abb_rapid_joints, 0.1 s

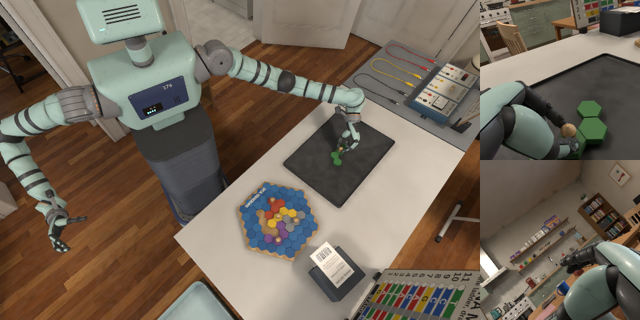R joints -37 67 1 109 32 56 80, 336 -421 147, 58 80 13, 77 -59 22, 81, tips 13 -10 103, 18 89 104, 3 90 105. L joints 23 55 22 46 115 -91 -1, 466 578 31, 5 -58 -81, -100 -9 0, 4, tips 13 -27 104, 13 -49 106, 5 -37 60. Torso joints 247. Base. Camera 795 -47 930, -47 22 -85, 48 87 -4
T_ROB_R: MoveAbsJ [-37.1,66.5,1.1,108.7,32.0,56.0,80.1], vmax, fine, tool0;
T_ROB_R: g_MoveTo 80.6;
T_ROB_R: Set_thumb [12.6,-10.3,103.3];
T_ROB_R: Set_index [17.8,89.0,104.3];
T_ROB_R: Set_middle [3.4,89.6,105.3];
T_ROB_L: MoveAbsJ [22.6,54.6,22.4,45.8,114.9,-91.5,-1.4], vmax, fine, tool0;
T_ROB_L: g_MoveTo 3.7;
T_ROB_L: Set_thumb [12.6,-26.7,104.5];
T_ROB_L: Set_index [13.2,-49.1,105.6];
T_ROB_L: Set_middle [5.3,-36.9,60.2];
Set_torso [246.7];
Set_base [0.0,0.0,0.0];

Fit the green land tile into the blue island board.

T_ROB_L: MoveAbsJ [22.3,55.0,22.4,47.0,115.3,-91.8,-0.2], vmax, fine, tool0;
T_ROB_L: g_MoveTo 0.0;
T_ROB_L: Set_thumb [12.8,-34.6,102.5];
T_ROB_L: Set_index [14.2,-41.3,103.6];
T_ROB_L: Set_middle [5.3,-36.9,58.5];
Set_base [0.0,-0.2,0.0];
